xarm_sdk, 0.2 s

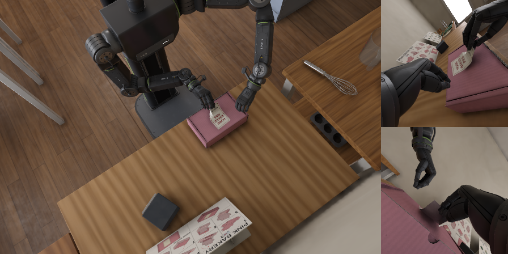R 437 87 894, 85 -4 -52, 53 9 85, 0, tips 12 37 102, 18 43 106, 3 44 105, -10 37 101, -22 39 91. L 519 181 901, 8 -23 -97, -31 92 -25, 0, tips 12 -37 104, 18 -45 105, 3 -42 105, -11 -42 102, -23 -44 92. Base. Camera 931 -237 2122, -35 14 -93, 55 83 -9
right.set_servo_cartesian([436.7, 86.7, 893.8, 121.8, 5.4, 90.7])
right.set_gripper_position(0)
right.move_thumb(12.4, 37.3, 102.3)
right.move_index(17.5, 42.7, 105.6)
right.move_middle(2.6, 44.4, 104.7)
right.move_ring(-10.2, 36.6, 101.3)
right.move_little(-22.4, 38.9, 91.3)
left.set_servo_cartesian([518.8, 181.5, 900.5, -165.7, 0.0, -161.3])
left.set_gripper_position(0)
left.move_thumb(12.3, -37.5, 104.1)
left.move_index(17.8, -45.4, 105.5)
left.move_middle(3.1, -42.1, 105.2)
left.move_ring(-10.6, -42.0, 102.3)
left.move_little(-23.2, -43.7, 91.8)
base.move(0.0, 0.0, 0.0)

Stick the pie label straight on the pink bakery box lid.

right.set_servo_cartesian([436.5, 86.6, 893.9, 121.7, 5.6, 90.7])
right.move_thumb(14.9, 64.4, 86.3)
right.move_index(13.5, 12.7, 85.6)
right.move_middle(4.4, 31.1, 96.4)
right.move_ring(-10.2, 36.6, 101.4)
right.move_little(-22.9, 39.3, 91.7)
left.set_servo_cartesian([518.1, 181.0, 900.7, -165.7, 0.1, -161.3])
left.move_thumb(12.6, -41.7, 102.7)
left.move_index(17.8, -43.0, 104.4)
left.move_middle(3.3, -40.6, 104.7)
left.move_ring(-10.6, -42.2, 102.3)
left.move_little(-23.1, -44.5, 91.8)
base.move(-0.2, 0.0, 0.0)
